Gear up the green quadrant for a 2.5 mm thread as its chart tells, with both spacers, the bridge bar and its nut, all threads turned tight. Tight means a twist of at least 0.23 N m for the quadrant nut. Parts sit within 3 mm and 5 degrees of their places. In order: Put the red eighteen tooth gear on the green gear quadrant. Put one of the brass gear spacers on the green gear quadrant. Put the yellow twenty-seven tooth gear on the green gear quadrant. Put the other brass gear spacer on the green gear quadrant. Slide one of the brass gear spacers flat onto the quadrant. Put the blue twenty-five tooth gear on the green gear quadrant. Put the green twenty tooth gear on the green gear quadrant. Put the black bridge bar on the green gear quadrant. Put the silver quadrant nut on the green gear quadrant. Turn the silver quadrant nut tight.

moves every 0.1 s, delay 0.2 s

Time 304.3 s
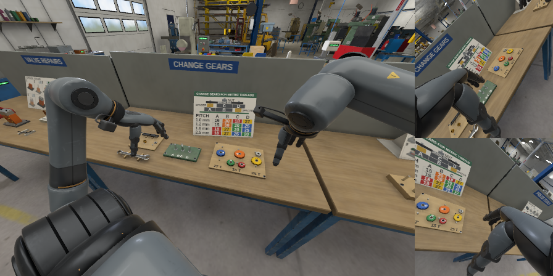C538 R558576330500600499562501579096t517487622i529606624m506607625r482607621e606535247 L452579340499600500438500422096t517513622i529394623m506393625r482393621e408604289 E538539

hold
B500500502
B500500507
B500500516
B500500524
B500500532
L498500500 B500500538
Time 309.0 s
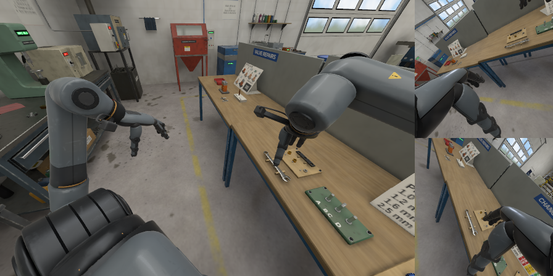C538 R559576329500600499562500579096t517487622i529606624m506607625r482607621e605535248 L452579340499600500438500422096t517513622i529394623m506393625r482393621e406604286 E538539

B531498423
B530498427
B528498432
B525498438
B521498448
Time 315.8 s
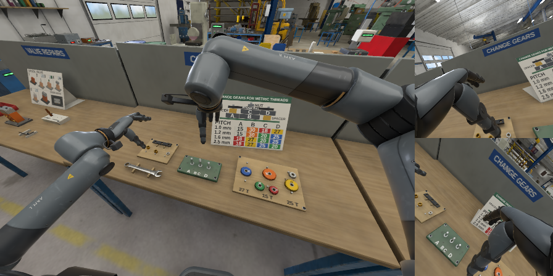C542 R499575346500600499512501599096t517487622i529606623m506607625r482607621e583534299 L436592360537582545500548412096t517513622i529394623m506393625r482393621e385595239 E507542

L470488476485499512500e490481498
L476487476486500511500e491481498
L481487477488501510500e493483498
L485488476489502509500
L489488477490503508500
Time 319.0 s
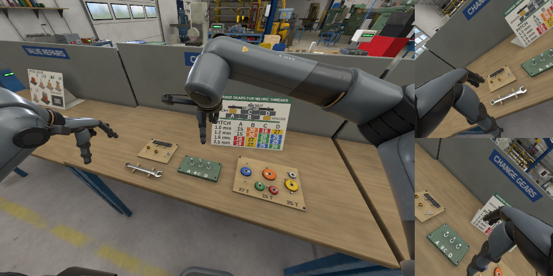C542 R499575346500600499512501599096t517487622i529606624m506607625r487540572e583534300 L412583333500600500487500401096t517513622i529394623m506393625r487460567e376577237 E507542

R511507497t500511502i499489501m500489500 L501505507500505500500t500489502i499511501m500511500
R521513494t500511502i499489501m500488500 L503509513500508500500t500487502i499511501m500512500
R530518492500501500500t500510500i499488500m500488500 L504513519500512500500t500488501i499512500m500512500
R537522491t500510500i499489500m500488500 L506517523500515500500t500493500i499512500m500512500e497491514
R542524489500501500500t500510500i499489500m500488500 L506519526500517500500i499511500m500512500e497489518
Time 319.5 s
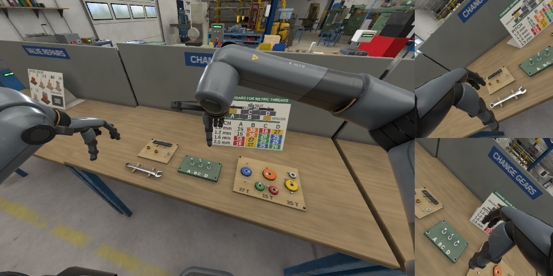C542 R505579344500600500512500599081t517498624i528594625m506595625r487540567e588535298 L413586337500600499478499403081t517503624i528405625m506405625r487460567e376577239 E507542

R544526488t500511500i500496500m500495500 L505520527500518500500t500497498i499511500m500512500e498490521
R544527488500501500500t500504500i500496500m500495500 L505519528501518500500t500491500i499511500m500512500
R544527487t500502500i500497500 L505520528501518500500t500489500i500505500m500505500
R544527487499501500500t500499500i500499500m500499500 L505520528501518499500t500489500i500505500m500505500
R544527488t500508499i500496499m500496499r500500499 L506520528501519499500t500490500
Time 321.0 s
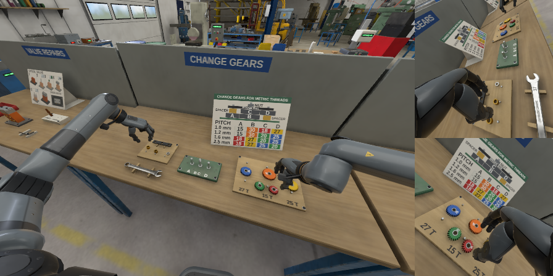C542 R574624325500600500518500598051t517513624i527580625m506581624r487540567e627539242 L423620382500600500405500470036t517480623i526427625m506427624r487460567e392578289 E507542

R503518499 L501522506501511500500
R501510499 L500517502501508500500
R500505499 L500511500
L500506500
L499503500
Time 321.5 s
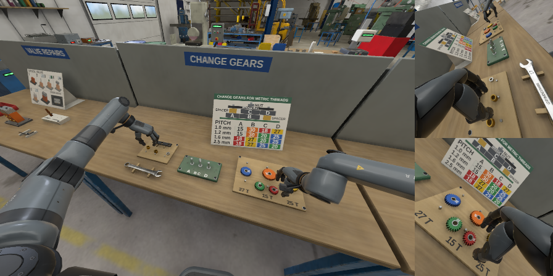C542 R577634324500600500518500598051t517513624i527580625m506581624r487540567e627542243 L424632386500600500400500492037t517480624i526427625m506427624r487460567e404579300 E507542

L499502500
hold
hold
hold
R496505503500501500500t500501500i500499500
R492511506500502500500t500509499i500496499m500496499r500500498
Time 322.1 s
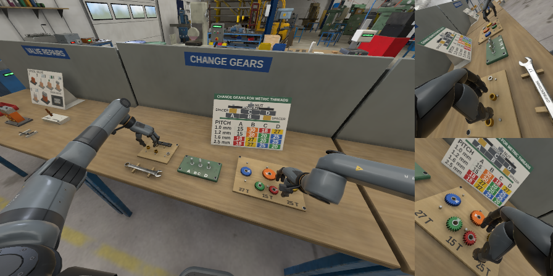C542 R577634324500600500518500598051t517513624i527580625m506581624r487540567e627543243 L424633386500600500400500491037t517480624i526427625m506427624r487460567e405580300 E507542

R490515507500502500500t500502500i500498500m500498500r500500499
R491517506500502500500t500508500i500496500m500496500e498512517
R494516504t501517497i499491499m500491498r500500498
R497514501500501500500t500499500i500499500m500499500r500500501
R499511500m500502501r500500501
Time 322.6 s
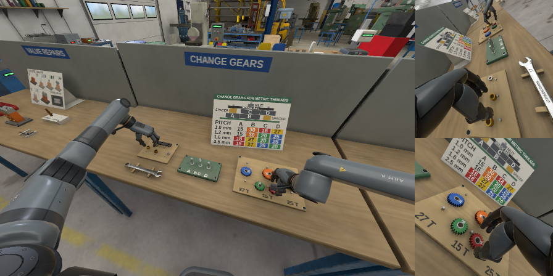C542 R573640327500600500521500598044t517518623i526578624m506578624r487540566e627548250 L424633386500600500400500491037t517480624i526427625m506427624r487460567e405580300 E507542

R500507499t499488502i500505501
R501506500t500491501
Rt500497500
hold
Rt500501500
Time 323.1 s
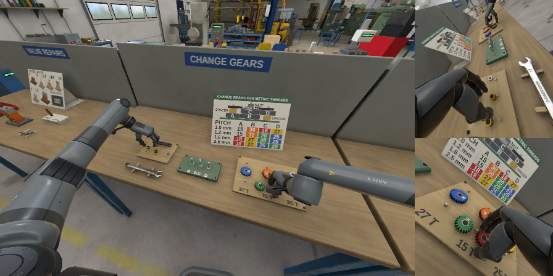C542 R573645327500600500522500598044t517516624i526577625m506577625r487540567e626551252 L424633386500600500400500491037t517480624i526427625m506427624r487460567e405580300 E507542

Rt500503500i500497500m500497500
R500500499t500505500i500495500m500495500
R500500499t500505500i500495500m500495500
Rt500505500i499495500m500495500
Rt500504500i499495500m500495500
Rt501500500i499495500m500500499
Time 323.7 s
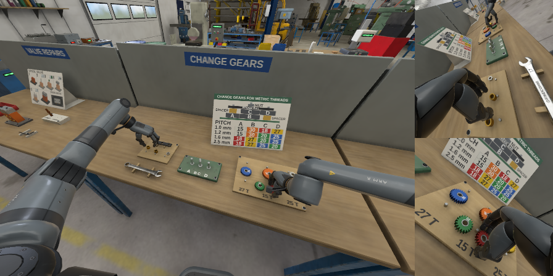C542 R573645327500600500522500598038t516518624i526573625m506573625r487540567e626551252 L424633386500600500400500491037t517480624i526427625m506427624r487460567e405580300 E507542

Ri499494500
Rt501506499i500498499m500497499
Rt500511498i500497499m500494499r500500497
Rt500512498m500494499
Rt500510498r500500497
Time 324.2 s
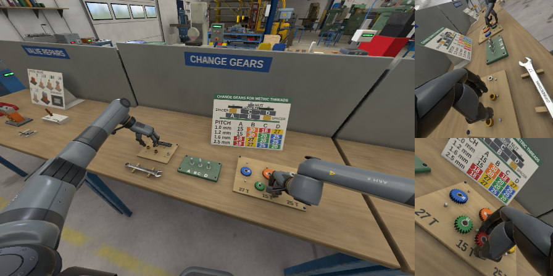C542 R573645327500600500522500598034t517519624i525568625m506572624r487540567e626551252 L424633386500600500400500491037t517480624i526427625m506427624r487460567e405580300 E507542

Ri500496499r500500497
Rt500510499m500494499r500500497
R500499500r500500497
R500496500
R500492500t501511498r500500497
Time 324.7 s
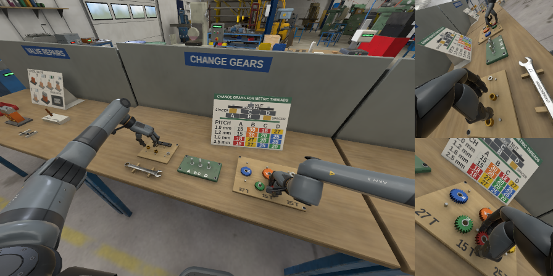C542 R573645327500600500522500598032t517521623i525568624m506571625r487540561e626551252 L424633386500600500400500491037t517480624i526427625m506427624r487460567e405580300 E507542

R500484500m500493498
R499476500r500501498
R494467501t501512498i500495499
R487463504500499500500t501513497m500492497r500501499
R473472511r500501499
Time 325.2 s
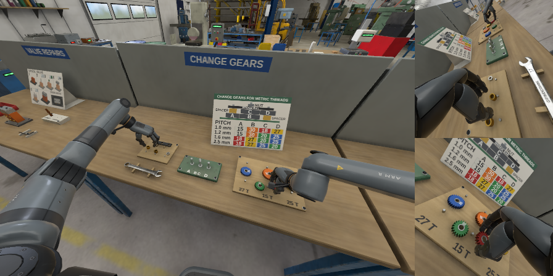C542 R572636327500600500522500598032t517521624i525568624m506571625r487541558e626548250 L424633386500600500400500491037t517480624i526427625m506427624r487460567e405580300 E507542

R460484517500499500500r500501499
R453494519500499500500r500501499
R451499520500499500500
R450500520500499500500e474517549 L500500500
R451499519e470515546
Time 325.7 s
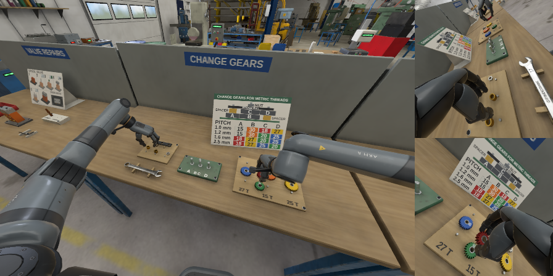C542 R553626334500600500520500598031t517521623i525568625m506571625r486542556e623550262 L424633386500600500400500491037t517480624i526427625m506427624r487460567e405580300 E507542

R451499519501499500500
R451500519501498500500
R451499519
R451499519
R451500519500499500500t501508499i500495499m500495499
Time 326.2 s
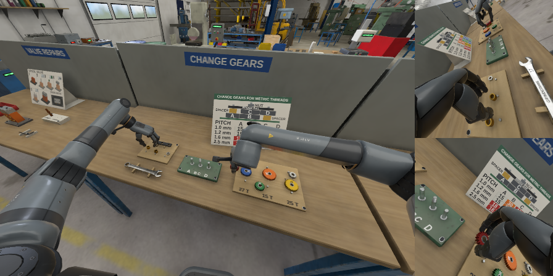C542 R526626345500600500518500598030t517522623i525567624m506570624r486542556e606559286 L424633386500600500400500491037t517480624i526427625m506427624r487460567e405580300 E507542

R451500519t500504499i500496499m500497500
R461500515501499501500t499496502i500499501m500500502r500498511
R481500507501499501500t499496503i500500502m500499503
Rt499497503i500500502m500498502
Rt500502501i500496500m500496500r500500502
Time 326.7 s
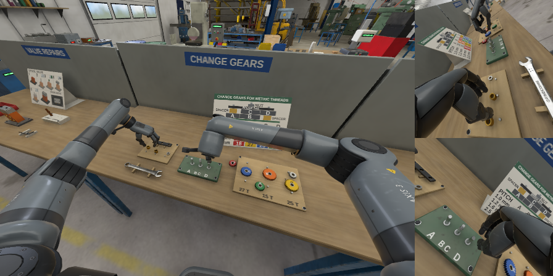C542 R503626355500600500517500599012t517533622i525561624m506562623r487541562e584563300 L424634386500600500400500491037t517480624i526427625m506427624r487460567e405580300 E507542

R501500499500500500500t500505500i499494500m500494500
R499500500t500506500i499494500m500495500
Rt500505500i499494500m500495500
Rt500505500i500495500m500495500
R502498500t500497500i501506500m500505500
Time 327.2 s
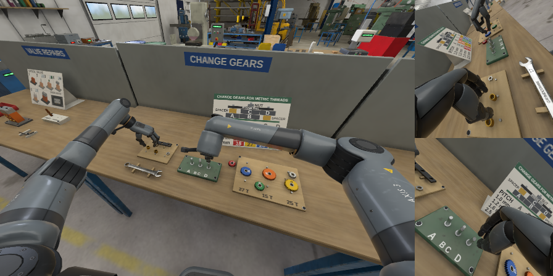C542 R503626355500600500517500599003t517536624i524555625m506556625r487540567e583563301 L424633387500600500400500491037t517480624i526427625m506427624r487460567e405580300 E507542

R506491501t500490500i501508499m500512500
R512488502500499500500t500484500i501513499m500516500
R524494505500498500500t500482500i502519500m500518500
R535503508500497500500t500482500i502521500m500518500
R544510509500497500500t500486500i502517500m500514500
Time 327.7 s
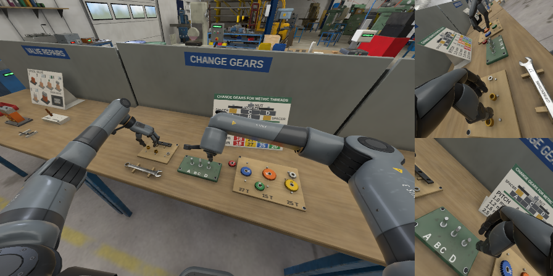C542 R506623356500600500515500599022t517527624i525563624m506567625r487540567e585561300 L424633386500600500400500491037t517480624i526427625m506427624r487460567e405580300 E507542

R546514509500498501500
R544516509500498501500
R537515508500497500500
R529515507m500501500
R522516505500499500500
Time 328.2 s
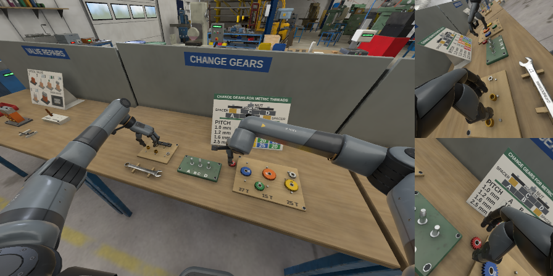C542 R529629361500600500511500599057t517510624i527583625m506583625r487540567e600561291 L424633387500600500400500491037t517480624i526427625m506427624r487460567e405580301 E507542

R513514503500499500500
R505510501
R501506500
hold
R500501500
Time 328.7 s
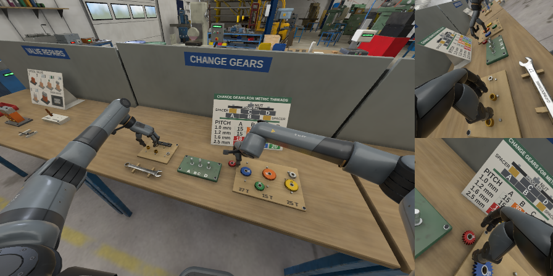C542 R537636362500600500508500600058t517510624i527583625m506584625r487540567e605562287 L424633386500600500400500491037t517480624i526427625m506427624r487460567e405580300 E507542

hold
hold
R497504502t500501500i500499500m500499500
R493508504t500505500i500495500m500495500
R491511504
R490512505i500495500m500495500
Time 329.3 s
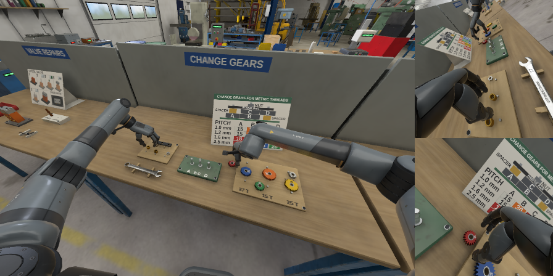C542 R536638363500600500508500600057t517510624i527583625m506583625r487540567e604563287 L424633387500600500400500491037t517480624i526427625m506427624r487460567e405580301 E507542

R492513505t500501500i500499500m500499500
R494513503t500505499i500497500m500497499r500500499
R497512501t500500499i500499500m500499500r500500501
R499511501t500505500i500497500m500496500r500500499
R500509500t500499500i500501500m500500501r500500501
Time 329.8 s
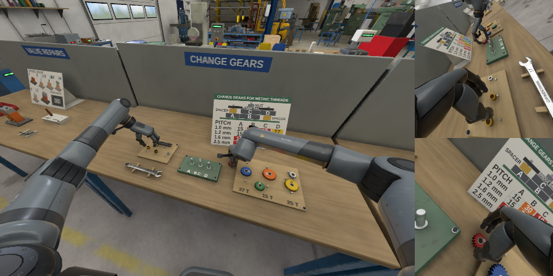C542 R532645365500600500508500600045t517516623i526577625m506577624r487540566e600567290 L424633386500600500400500491037t517480624i526427625m506427624r487460567e405580300 E507542

R500506500i500501500m500501500
Rt500499500i500501500
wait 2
Rt500505500i500495500m500495500
R501500499
Ri500495500m500495500
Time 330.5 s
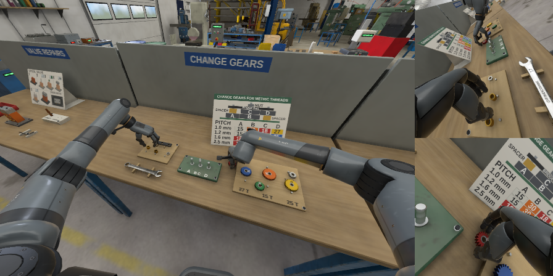C542 R532648366500600500508500600044t517517623i526577625m506578625r487540567e598569291 L424633387500600500400500491037t517480624i526427625m506427624r487460567e405580301 E507542

R500500500500500500500t500504500i500495500m500495500 L500500500
Rt500499500i500495500m500499500
Ri500495500
Rt500503499i500499499m500498499r500500499
Rt501510499i500498499m500495499r500500497
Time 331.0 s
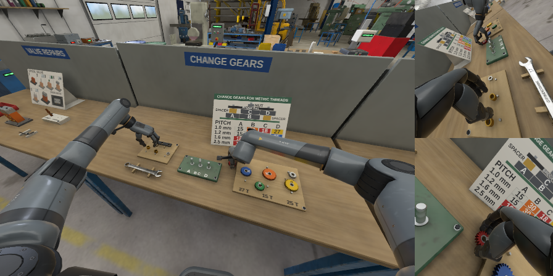C542 R532648365500600500508500600035t517520624i526570625m506572625r487540567e599569291 L424633387500600500400500491037t517480624i526427625m506427624r487460567e405580301 E507542

Rm500496499
Rt501507499r500500497
Rt501507499m500496499r500500497
Rt501509499i500497500m500495499r500500497
Rr500500497
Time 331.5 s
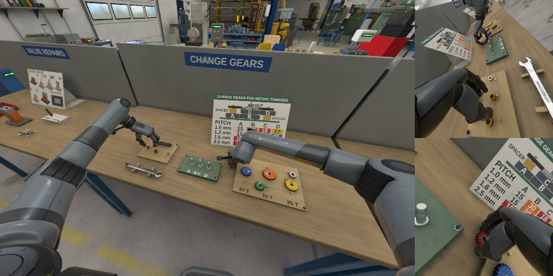C542 R532648365500600500508500600033t517521623i526569624m506571625r487540564e599569291 L424633387500600500400500491037t517480624i526427625m506427624r487460567e405580301 E507542

Ri500496499m500494498r500500497
R501497500t500509498
R501492500r500501497
R500483500
R499475499
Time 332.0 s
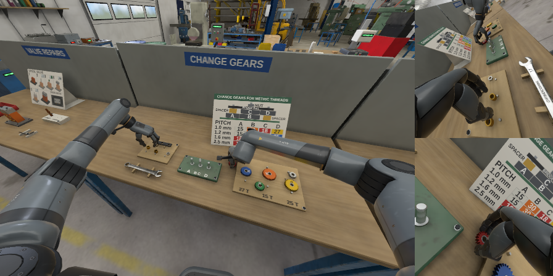C542 R532648365500600500508500600032t517521624i525568624m506571625r487540559e599569291 L424633386500600500400500491037t517480624i526427625m506427624r487460567e405580300 E507542

R497465500500499500500t501510498r500501499
R492460500500498500500t501511498i500496499m500493498e502487501
R477464499500498500500t501513498i500495499r500501499
R461476499499498500500m500492498
R450487499
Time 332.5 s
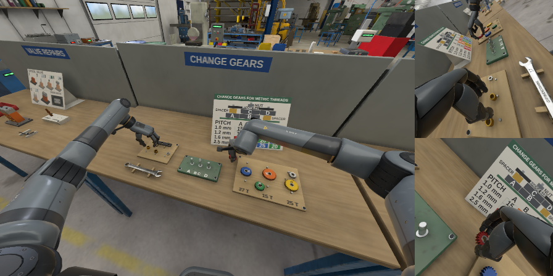C542 R531633366500600500507500600032t517522623i525568624m506571625r487542557e601563290 L424633386500600500400500491037t517480624i526427625m506427624r487460567e405580300 E507542

R446496499500498499500
R446500499
R447500499500498500500
R450500499
R454501498501498501500
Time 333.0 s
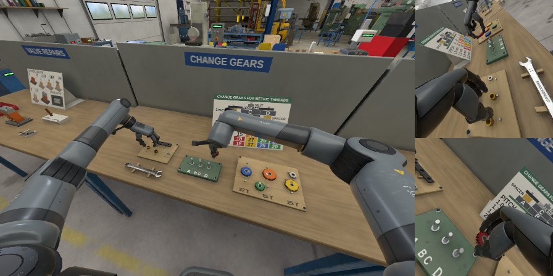C542 R505626365501600499504501600031t517522624i525568624m506571625r486542556e584562301 L424634386500600500400500491037t517480624i526427625m506427624r487460567e405580300 E507542

R462503499
R470506499500499500500
R482508499
R492508499
R497506500
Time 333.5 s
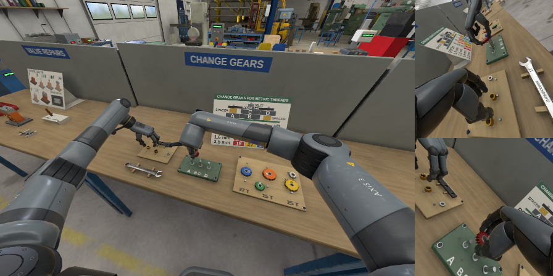C542 R482628365500600499501501600031t517522624i525568624m506571625r486542556e564564306 L424633386500600500400500491037t517480624i526427625m506427624r487460567e405580300 E507542

R499503500
hold
hold
hold
R500501499
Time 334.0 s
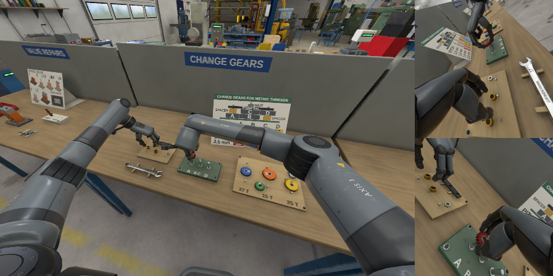C542 R479631365500600499501501600031t517522624i525568624m506571625r486542556e561565306 L424633386500600500400500491037t517480624i526427625m506427624r487460567e405580300 E507542

R500502498
R499503498
R499504499e499506499
R500505500
R501505500
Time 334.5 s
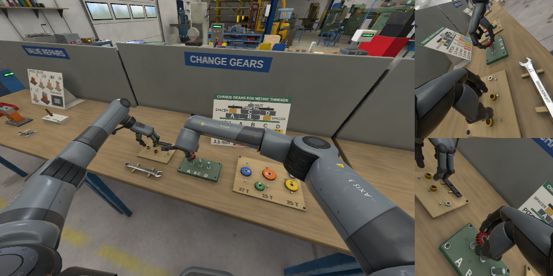C542 R479632364500600500501500600031t517522624i525568624m506571625r486542556e561565306 L424633386500600500400500491037t517480624i526427625m506427624r487460567e405580300 E507542

R500505500
R500505499
R500505500
R500506501
R500505500
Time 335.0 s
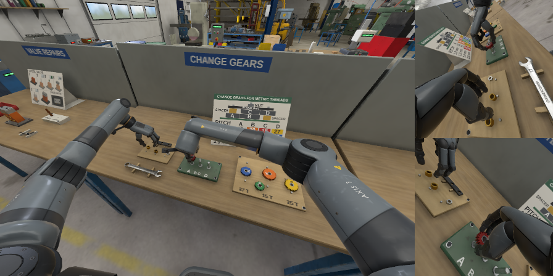C542 R479635364500600500501500600031t517522624i525568624m506571625r486542556e561568306 L424633387500600500400500491037t517480624i526427625m506427624r487460567e405580301 E507542

R500505500
R500505500
R500505500
R500505500t500514497i500497500
R500505500
